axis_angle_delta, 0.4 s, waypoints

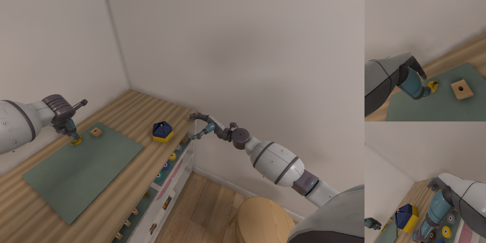R 685 -316 874, 37 91 -18, 92 -39 -6, 119, tips 21 -24 146, 30 141 147, 6 140 149. L 866 271 883, -1 0 -100, -74 -68 1, 14, tips 21 -34 153, 23 -82 154, 9 -54 93. Base. Head -24 44. Camera 182 -33 1463, 66 -29 -69, -41 -91 0

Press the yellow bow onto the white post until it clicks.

right position: 0.0 0.0 0.0; thumb: 0.0 0.0 0.0; index: 0.0 -0.1 0.0; middle: 0.0 0.0 0.0
left position: 0.2 0.0 -2.5; gripper: 0.6; thumb: 0.0 -0.6 0.0; index: 0.0 0.5 0.0; middle: 0.0 0.0 0.0
base: 0.0 0.0 0.0
head: 0.1 -0.1
